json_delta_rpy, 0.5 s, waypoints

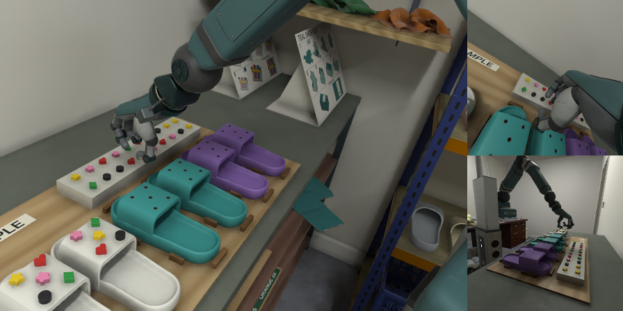R 150 -614 128, 2 -2 -100, 10 -99 2, 17, tips 17 24 106, 17 68 108, 6 44 74. Base. Camera 496 -75 518, -66 -57 -50, -71 68 16

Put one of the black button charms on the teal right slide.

{"arm": {"position": {"x": -0.5, "y": -0.1, "z": 0.4}, "rotation": {"roll": 0.0, "pitch": -0.1, "yaw": 0.2}, "grip": 0.13, "thumb": {"thumb_x": 0.0, "thumb_y": 2.5, "thumb_z": -0.1}, "index": {"index_x": 0.1, "index_y": -2.6, "index_z": -1.0}, "middle": {"middle_x": 0.0, "middle_y": 0.1, "middle_z": 0.0}}, "base": {"forward": -0.1, "left": 0.0, "turn_left": 0.0}}
